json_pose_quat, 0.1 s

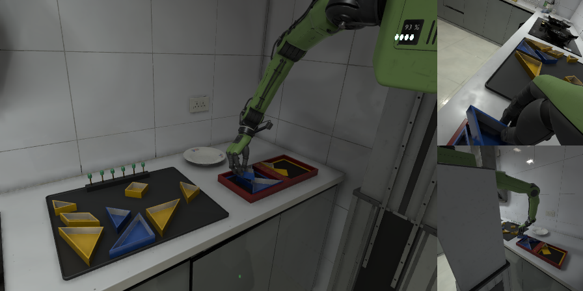R 80 -482 96, -7 23 -97, 99 9 -5, 0, tips 15 40 124, 24 53 125, 7 54 125, -10 43 56. Base. Camera 674 220 550, -53 -77 -36, -83 55 6
{"arm": {"position": [0.080, -0.482, 0.096], "rotation": [0.103, -0.673, -0.730, -0.061], "gripper": 0.000, "thumb": [0.015, 0.040, 0.124], "index": [0.024, 0.053, 0.125], "middle": [0.007, 0.054, 0.125], "ring": [-0.010, 0.043, 0.056]}, "base": [0.000, 0.000, 0.000]}

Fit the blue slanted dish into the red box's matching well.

{"arm": {"position": [0.084, -0.485, 0.081], "rotation": [0.079, -0.687, -0.722, -0.019], "thumb": [0.016, 0.054, 0.119], "index": [0.022, 0.047, 0.123], "middle": [0.006, 0.047, 0.121]}}
